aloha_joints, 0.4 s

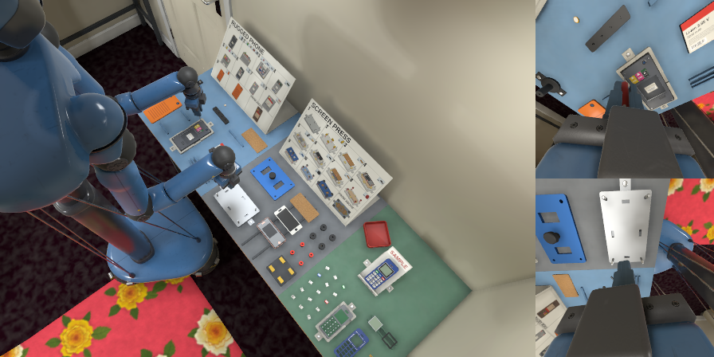R joints 12 -12 125 0 -112 69, 367 -271 135, 0 0 -100, -99 -15 0, 0. L joints -18 3 102 -1 -104 -30, 464 104 95, 0 0 -100, -73 -68 0, 14. Torso joints 792. Base. Camera 151 -775 1407, 25 31 -92, 79 -62 0
[-0.307, 0.057, 1.788, -0.011, -1.822, -0.518, 0.15, 0.206, -0.216, 2.189, -0.001, -1.953, 1.210, 0.00, 0.792, 0.000, 0.000, 0.000]

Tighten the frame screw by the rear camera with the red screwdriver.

[-0.303, 0.058, 1.794, -0.006, -1.833, -0.398, 0.01, 0.206, -0.216, 2.190, 0.000, -1.953, 1.210, 0.00, 0.792, 0.000, 0.000, 0.000]
